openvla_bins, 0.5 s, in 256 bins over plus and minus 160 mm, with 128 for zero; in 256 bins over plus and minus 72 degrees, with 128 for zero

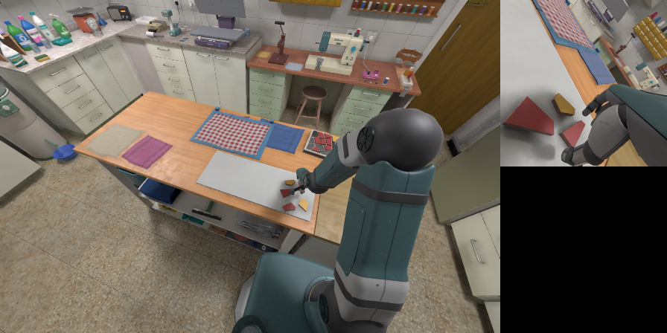R 238 86 850, 11 57 81, -4 -81 58, 42, tips 15 7 124, 15 86 125, 6 44 74. Base. Head 19 53. Camera 772, 0 -60 -80

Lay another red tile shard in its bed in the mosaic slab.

133 126 131 128 129 130 113 128 128 128 128 128 128 128 128 128 128 128 128 128 128
